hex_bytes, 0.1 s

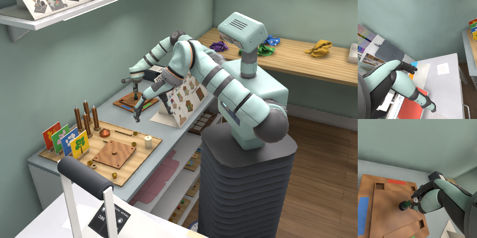R -255 952 1738, -1 100 3, -14 -3 99, 5, tips 12 31 105, 20 51 106, 5 47 105. L -72 524 817, 0 100 0, 95 0 31, 81, tips 13 10 103, 18 -89 104, 3 -90 105. Base. Camera 1036, 0 55 83, 100 0 0

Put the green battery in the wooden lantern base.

8047FD826800800800FFF800800800800800800800800800800800800800800800000800800800800800800800800800800800800
